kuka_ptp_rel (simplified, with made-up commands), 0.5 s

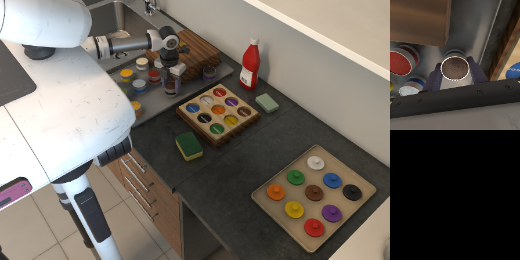R joints -88 92 94 106 89 86 142, 642 283 41, 0 0 -100, 35 -94 0, 51. Torso joints 636. Base. Camera 52 -574 951, 43 51 -75, 77 -63 1

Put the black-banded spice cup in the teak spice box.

PTP_REL {A1 3.32, A2 3.50, A3 -4.25, A4 7.60, A5 -4.38, A6 2.32, A7 -11.02}
GRIP(40.6)
